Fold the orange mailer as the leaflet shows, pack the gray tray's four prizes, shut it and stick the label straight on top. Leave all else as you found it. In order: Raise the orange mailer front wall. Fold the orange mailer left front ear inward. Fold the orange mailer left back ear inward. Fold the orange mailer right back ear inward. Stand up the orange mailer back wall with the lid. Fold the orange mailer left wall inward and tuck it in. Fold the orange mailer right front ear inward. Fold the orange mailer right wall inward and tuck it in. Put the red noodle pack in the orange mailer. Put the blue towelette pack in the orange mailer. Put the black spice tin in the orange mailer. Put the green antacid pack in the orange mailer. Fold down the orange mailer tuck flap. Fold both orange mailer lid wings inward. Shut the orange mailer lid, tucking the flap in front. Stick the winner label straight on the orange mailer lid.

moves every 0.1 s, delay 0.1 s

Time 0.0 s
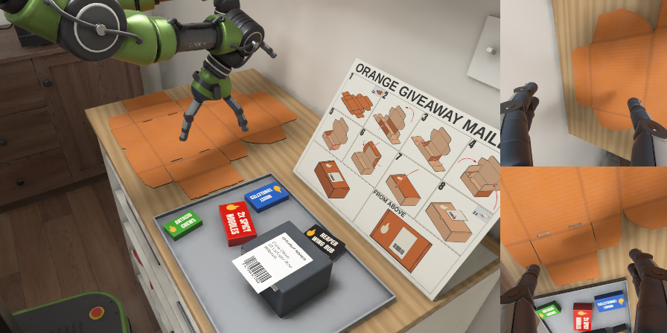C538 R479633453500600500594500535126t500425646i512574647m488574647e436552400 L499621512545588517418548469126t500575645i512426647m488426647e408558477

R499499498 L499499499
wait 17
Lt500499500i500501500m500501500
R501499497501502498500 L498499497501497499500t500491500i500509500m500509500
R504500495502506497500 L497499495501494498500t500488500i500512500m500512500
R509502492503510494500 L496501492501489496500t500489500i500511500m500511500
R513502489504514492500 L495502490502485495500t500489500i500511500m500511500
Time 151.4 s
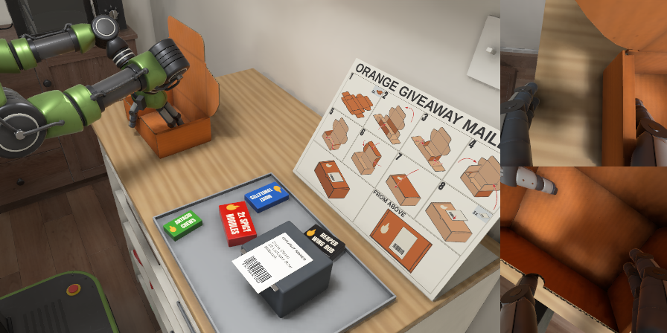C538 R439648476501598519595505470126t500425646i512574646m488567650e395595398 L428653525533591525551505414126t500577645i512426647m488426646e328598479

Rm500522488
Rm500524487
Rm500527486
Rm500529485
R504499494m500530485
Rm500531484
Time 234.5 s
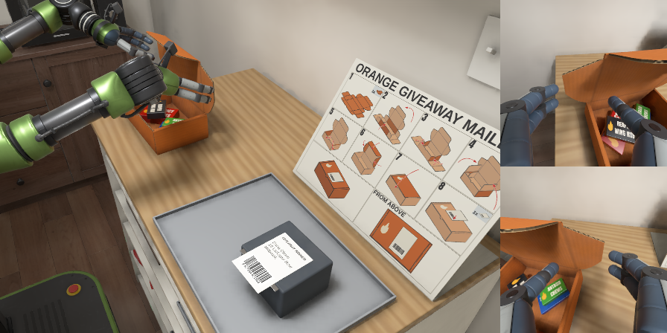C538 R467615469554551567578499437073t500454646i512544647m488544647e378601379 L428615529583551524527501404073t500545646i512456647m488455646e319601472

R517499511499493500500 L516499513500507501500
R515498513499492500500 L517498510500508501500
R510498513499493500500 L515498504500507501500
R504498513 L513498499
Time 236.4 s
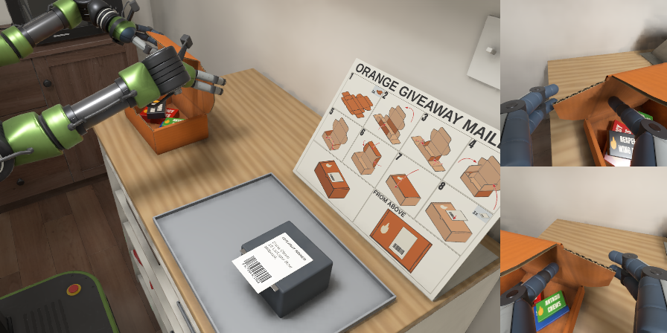C538 R472615478550552569581499442073t500454646i512544647m488544647e387600385 L437615531583552519521501402073t500545646i512456647m488455646e326600479

R489499500502520499500 L495499489500480499500
R487499500502522500500 L496499488500478498500
R487499501501523500500 L496500487500477499500
R487500501501524501500 L496500487499476499500m500503500
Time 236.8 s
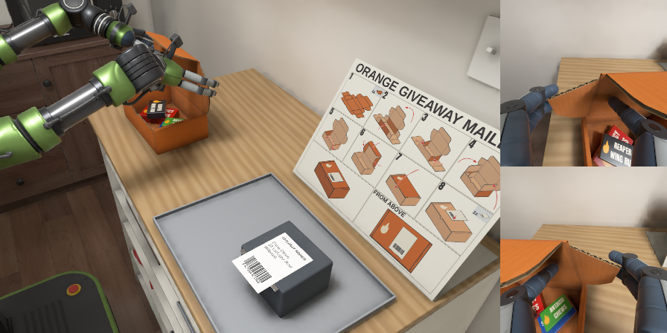C538 R469615478567551554563500422074t500454646i512544647m488547647e377601379 L436615528575551541547501412074t500545646i512456647m488452646e316600471

R486500503500524501500m500496500 L497500485499476500500m500504500
R484499505500523502500 L498499484498477500500m500505501
R483498507501518502500m500495500 L499498482498482500500t500501500m500506501
R483498507502512502500m500494500 L499498481497489499500m500507500
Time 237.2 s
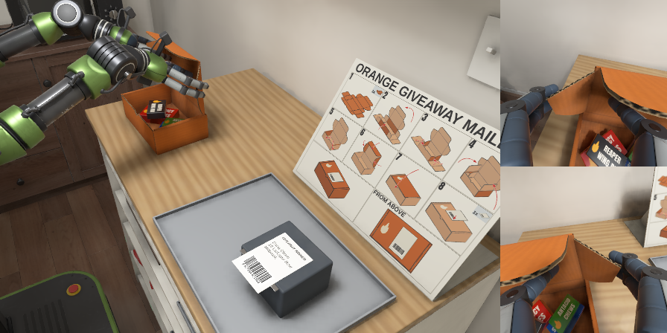C538 R465615479577553536542500409074t500455646i512544647m488548647e375601377 L435615524563553557567500426075t500545646i512456647m488452647e311600469

R482497505503501502500 L498497481497499498500m500508500
R482497502504492502500m500493500 L496497482497508497500m500508500
R483496500505485502500m500493500 L494496484496515496500m500508500
R484495499507481502500 L494495485496519494500
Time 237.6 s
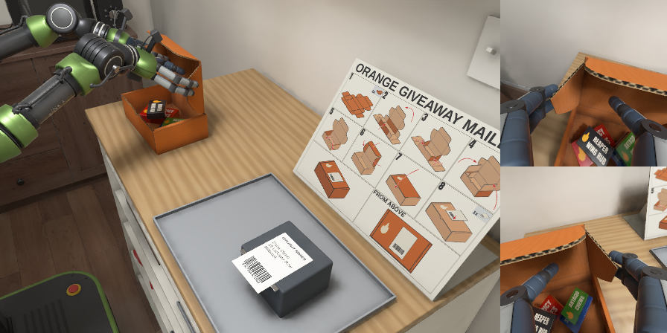C538 R458614480575553540544505410073t500454646i512544647m488545647e373600374 L434614517566553553565495424074t500546646i512456647m488455647e307600468

R486494499509480503500 L495494487494520493500
R487493499511480504500 L495493488492520491500
R489492500512482505500 L496492489490518491500m500505499
R490492500513483506500 L496492491489517490500
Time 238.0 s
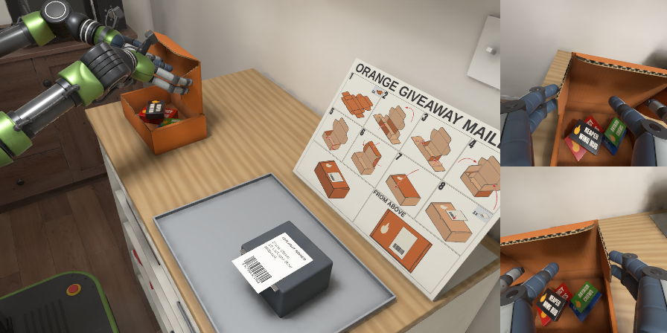C538 R454612481562551559561515422073t500454646i512544647m488544647e371600373 L433613513579551534547485413073t500546646i512456647m488456647e307599466

R492493499512486506500 L496493493491514492500
R495494497509488504500 L495495497493512493500m500503500
R501496492507489503500 L493496504495511495500
R506497486505488502500 L490497511496512496500
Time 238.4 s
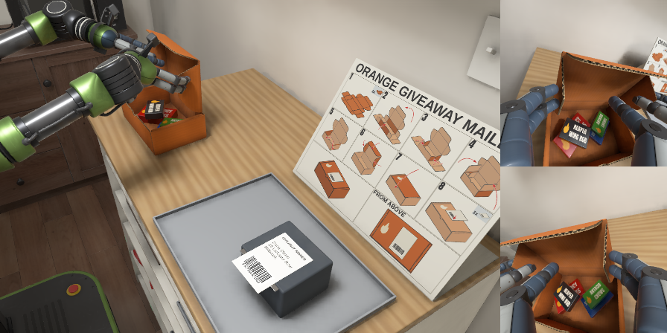C538 R451610481548546575572529437073t500454646i512544647m488544647e370600374 L431610511588545515530472409073t500546646i512456647m488457646e309600465

R512495478505485502500 L484495519496515496500m500502500
R515492472505482503500 L479492524495518496500
R516488467506480505500 L475488527493520497500m500501500
R515484465506481507500m500499500 L474484527491519498500
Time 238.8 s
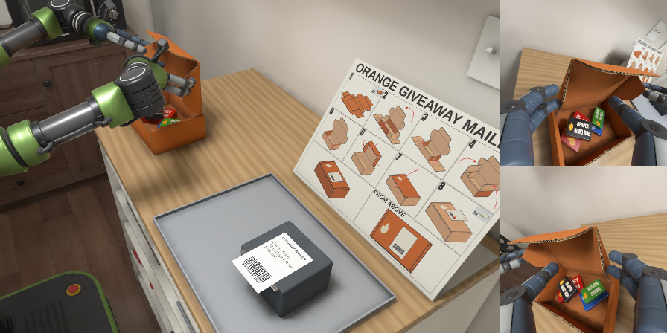C538 R455608473532541585581535453071t500454646i512544647m488542647e374601377 L426608517591541496511466407072t500546646i512456647m488458646e316600469

R512482467507486510500m500501500 L475482523488515498500m500499500
R510481472508491512500m500503500 L478481520486509497500m500498500
R509483480510497514500 L485482516483503496500
R510484488511502515500 L492484514482497496500m500498500
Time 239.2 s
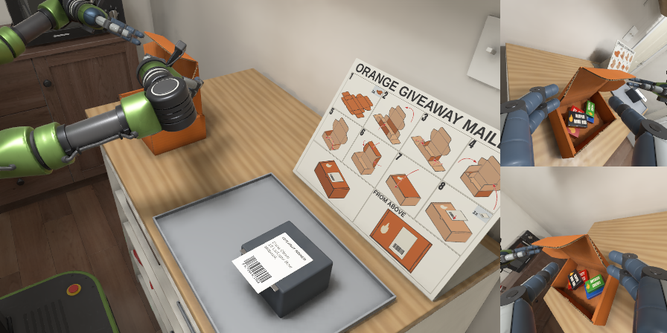C538 R460601462512534593582550471072t500454646i512544647m488543647e385600381 L418601526591534475495450414073t500546646i512455647m488457646e324600481

R512488497509507515500 L502488512483493497500
R515492504506510513500m500501500 L510492512486490499500
R514495508502510510500 L513495509490490501500
R511497508500508506500 L512498507494492502500
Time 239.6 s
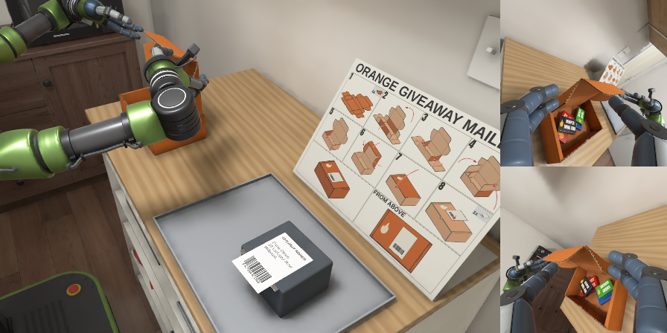C538 R464598462515528595571564470072t500454646i512544647m488544647e385600381 L419598530593528477500436423073t500546646i512455647m488456646e324600482

R507498506500505503500 L508499504497495502500
R503499503500503501500 L505499502499497501500
L502499500
R499500500
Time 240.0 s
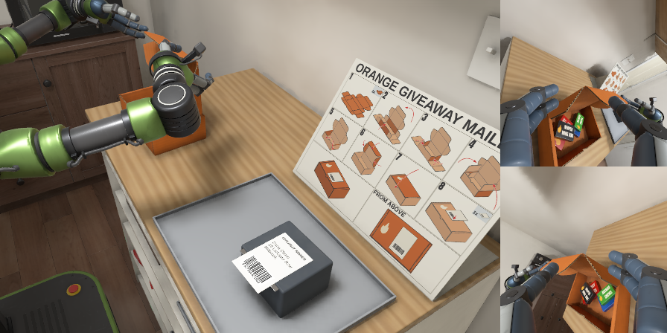C538 R467598464519529594566567466073t500454646i512544647m488544647e385600381 L423598531594529481506433426073t500546646i512455647m488456646e324600481

R499500500
hold
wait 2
R500501501501502502500 L501501500498498500500
R500502503502505505500 L503503500495497500500
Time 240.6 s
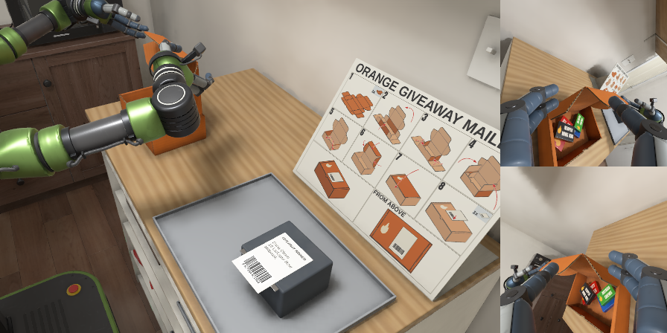C538 R467598465520529594566567465073t500454646i512544647m488544647e385600381 L423598531594529482506433426073t500546646i512455647m488456646e324600481

R501505506503508509500 L506506500491494499500
R501507509504511511500 L509508500489493498500
R499509511504511512500 L510509498488492498500
R496510513503510512500 L511509495489493500500
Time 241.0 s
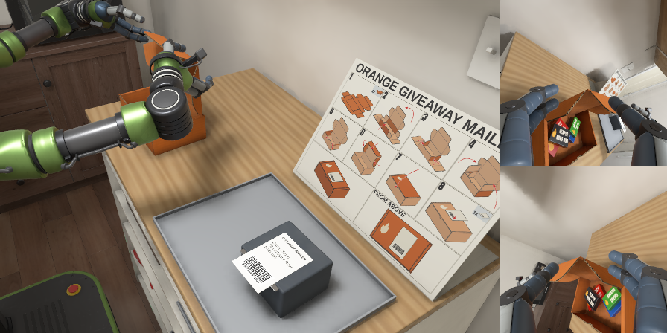C538 R468600467526528592555575462073t500454646i512544647m488544647e382600380 L425600532595526485510426434073t500546646i512455647m488456646e323600480

R493508514500507510500 L510508489491494504500
R490507514496506509500 L509507485494494508500
R487505513493506508500 L507505481496492511500
R484504512491508507500 L505503479496490512500
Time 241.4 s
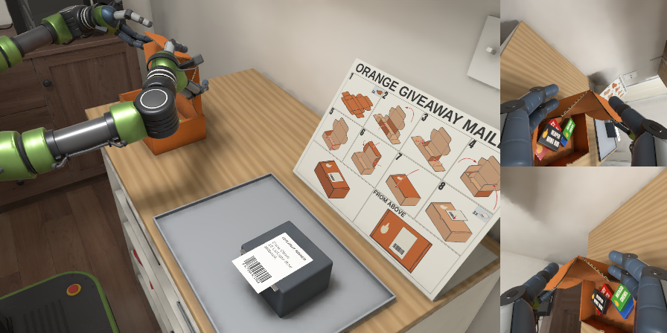C538 R465603472530533589541580457073t500454646i512544647m488544647e378601379 L429603528595531490519420443073t500546646i512455647m488456646e321600476

R482502512490509506500 L504502478498488513500
R482501513489509504500 L504501477499489513500
R483500513490507502500 L505500478502491512500
R485501513490504500500 L506500480504495510500
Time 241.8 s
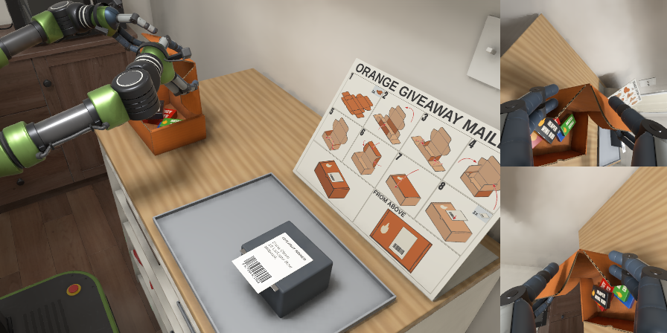C538 R460604477536546581531576443073t500454646i512544647m488545647e373600376 L431605521589545501539424448074t500546646i512455647m488455646e315600469

R486502509491500497500 L504502483506499508500
R487504505492497494500m500498500 L500504486508502505500m500503501
R485507499492494491500 L494507486511506504500
R482510496492491489500m500497500 L489509485513509503500
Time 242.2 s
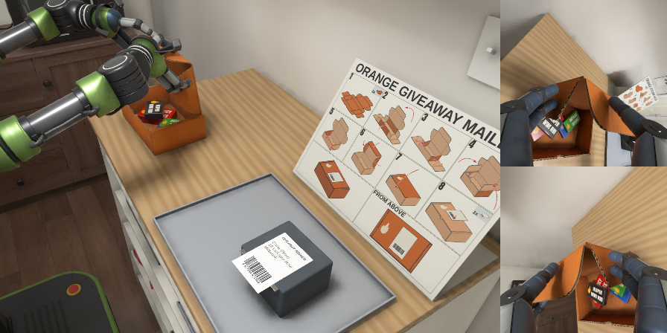C538 R455606479539553575536567434074t500454646i512544647m488546646e371600375 L432606515584553506546434441074t500546646i512455647m488454647e311600466

R480513493492490487500 L486513483515511503500m500503500
R479515492492489487500 L485516483516511503500t500499500i500501500m500501500
R479517491492489488500m500497500 L484518484515511502500t500495500i500504500m500504500
R480519490493490489500m500496500 L483520485513510502500t500494500
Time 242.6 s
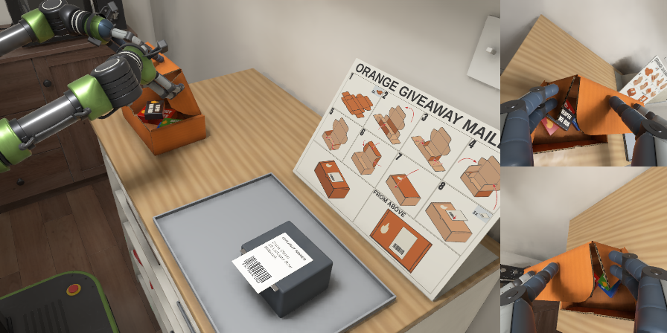C538 R448611477538555575553553434074t500454646i512544647m488546646e368600372 L427611510583555506540448425073t500545645i512456647m488453647e308599464

R481521490495490490500 L483522486511510501500i500504500m500506500
R482523490496491491500 L484524487510509501500t500494500i500504500
R484524490497491492500 L485526488509509501500m500507500
R486525491497491493500m500495501 L486526490508509501500t500496500m500505500
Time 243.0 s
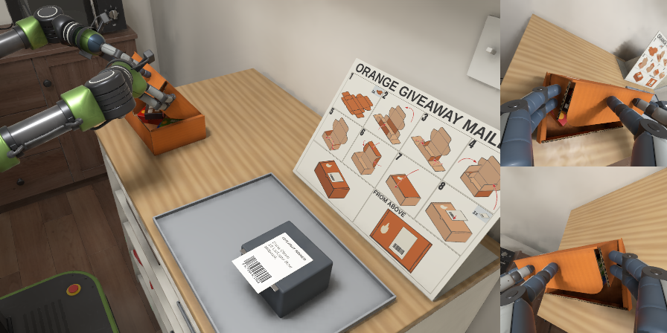C538 R442619473536555576566542438074t500454646i512544647m488546646e364599370 L421619505584555503531458415068t500542645i512460647m488455647e305599460

R489522491498491494500 L488524494507509500500t500498500i500501500
R493518491499491496500m500495500 L490520497505509499500t500499500m500502500
R499508491502491499500 L492510502501509498500
R503499491505492502500t500501499 L494501506496508497500t500499500i500500499m500501500
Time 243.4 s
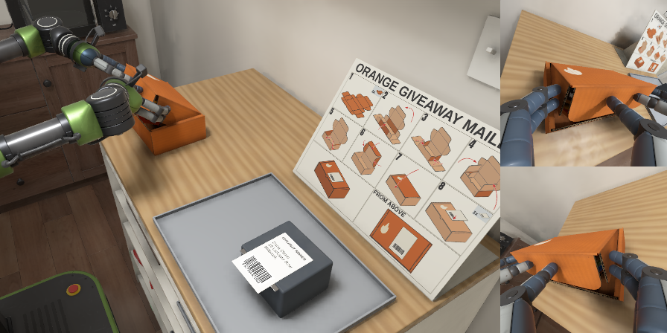C538 R439625471532554578574537444074t500454646i512545647m488544647e363599369 L417625503584554498522463410067t500542645i512459647m488457647e305599459

R506493493505494503500m500496500 L496494508494506497500
R505493494505496503500m500497500 L497493508495503497500
R503494497503498503500m500501500 L498494505497502498500t500503500i500496500m500498499
R501496498t500500501m500503500 L499496503498501499500t500504500
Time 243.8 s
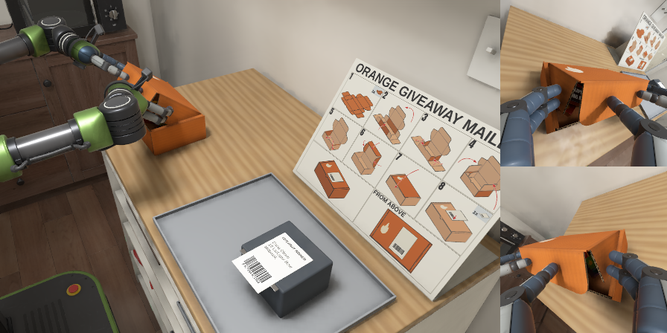C538 R440623468524550583577543452071t500455645i512545647m488541647e364600372 L416624506586550490514457411067t500543645i512460646m488457647e309599461

Lm500498500
Lt500502500
L499499500
Rm500501500
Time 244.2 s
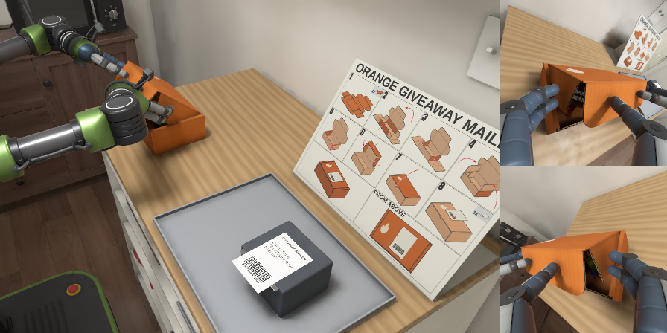C538 R441623468523549584576544453072t500454646i512545647m488543647e365600372 L416623506586549488513456411074t500546645i512456646m488455647e310600462

hold
hold
R498499500499501499500 L498499500497500498500t500499500
R497497500498503498500 L497498502494500496500
R495495501495505496500 L495496503489499494500
